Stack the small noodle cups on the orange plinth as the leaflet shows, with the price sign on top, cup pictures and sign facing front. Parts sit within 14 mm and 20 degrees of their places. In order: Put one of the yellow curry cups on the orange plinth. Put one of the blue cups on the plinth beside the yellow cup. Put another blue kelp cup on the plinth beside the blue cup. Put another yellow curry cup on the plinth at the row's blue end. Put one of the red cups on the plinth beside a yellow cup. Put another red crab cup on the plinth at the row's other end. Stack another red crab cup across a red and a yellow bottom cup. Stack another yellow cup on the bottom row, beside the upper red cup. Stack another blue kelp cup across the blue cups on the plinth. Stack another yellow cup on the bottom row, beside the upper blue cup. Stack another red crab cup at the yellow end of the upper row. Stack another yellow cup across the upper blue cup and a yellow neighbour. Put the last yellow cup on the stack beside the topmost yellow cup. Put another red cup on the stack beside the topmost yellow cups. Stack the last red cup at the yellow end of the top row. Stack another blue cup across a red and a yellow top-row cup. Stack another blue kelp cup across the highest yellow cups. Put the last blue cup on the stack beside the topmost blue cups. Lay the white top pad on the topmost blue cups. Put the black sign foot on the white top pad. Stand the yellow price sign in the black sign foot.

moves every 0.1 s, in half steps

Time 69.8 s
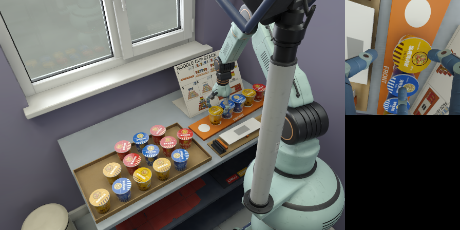C540 R547726523500600500467500594091t500446647i546527646m454527647e565592478

R402500421498490501500
R403500423498490501500
R403502423498490501500
R403504423498490501500
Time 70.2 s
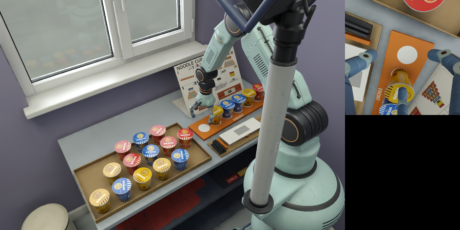C540 R526726506500600500460500592091t500446647i546527646m454527647e552589469

R406504423498490501500
R411506429498492501500
R420506437
R439504452498496501500
